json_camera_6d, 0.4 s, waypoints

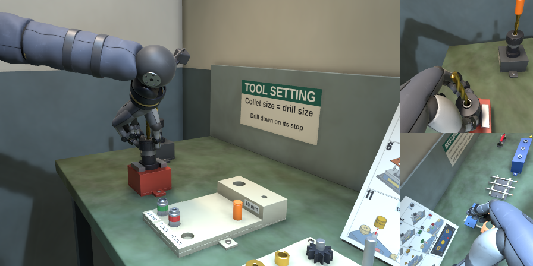R 297 -69 81, 32 48 82, 67 50 -55, 96, tips 15 -12 123, 21 106 124, 4 106 125, -13 107 122, -28 104 102. L -115 21 751, 21 81 54, 83 14 -54, 33, tips 14 -23 124, 24 -70 125, 6 -72 125, -9 -40 61, -20 -39 55. Camera 1169, 1 -97 -24
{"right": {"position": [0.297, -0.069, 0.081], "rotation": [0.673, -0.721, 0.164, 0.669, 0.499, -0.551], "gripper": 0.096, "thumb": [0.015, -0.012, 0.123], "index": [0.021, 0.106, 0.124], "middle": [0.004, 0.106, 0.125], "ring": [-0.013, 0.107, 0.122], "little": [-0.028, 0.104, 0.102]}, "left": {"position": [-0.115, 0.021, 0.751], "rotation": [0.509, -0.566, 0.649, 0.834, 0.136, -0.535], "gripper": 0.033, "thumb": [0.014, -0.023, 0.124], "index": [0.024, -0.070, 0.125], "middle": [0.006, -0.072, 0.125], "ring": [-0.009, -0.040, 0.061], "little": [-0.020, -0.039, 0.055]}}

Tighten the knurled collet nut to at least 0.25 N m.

{"right": {"position": [0.296, -0.069, 0.081], "rotation": [0.672, -0.722, 0.165, 0.670, 0.499, -0.550], "gripper": 0.096, "thumb": [0.015, -0.012, 0.123], "index": [0.021, 0.106, 0.124], "middle": [0.004, 0.106, 0.125], "ring": [-0.013, 0.107, 0.122], "little": [-0.028, 0.104, 0.102]}, "left": {"position": [-0.118, 0.021, 0.752], "rotation": [0.842, -0.472, 0.262, 0.400, 0.221, -0.889], "gripper": 0.018, "thumb": [0.019, -0.059, 0.111], "index": [0.022, -0.053, 0.120], "middle": [0.006, -0.053, 0.118], "ring": [-0.009, -0.040, 0.059], "little": [-0.020, -0.039, 0.053]}}
